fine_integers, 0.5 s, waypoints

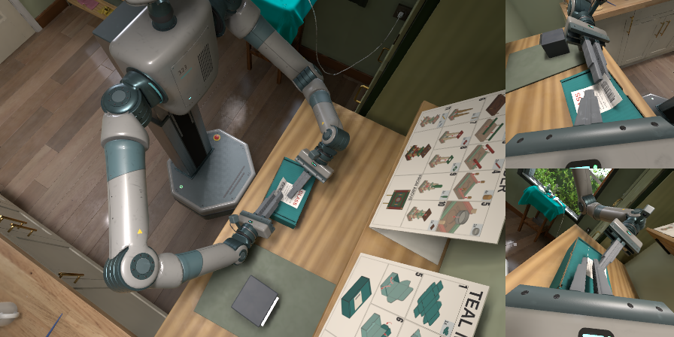R 526 -149 1007, 8 97 -24, 85 6 53, 14. L 569 -117 997, -16 -73 -66, -98 21 0, 0. Base. Camera 619 -446 2053, -20 30 -93, 85 52 -1
52624,-14936,100705,-10894,-18154,-14917,1400,56855,-11671,99657,15026,-18702,6800,0,0,0,0

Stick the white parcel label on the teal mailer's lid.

52561,-16244,100990,-10878,-18156,-14911,1400,56789,-11640,98988,15095,-18759,6668,0,49,-37,-1
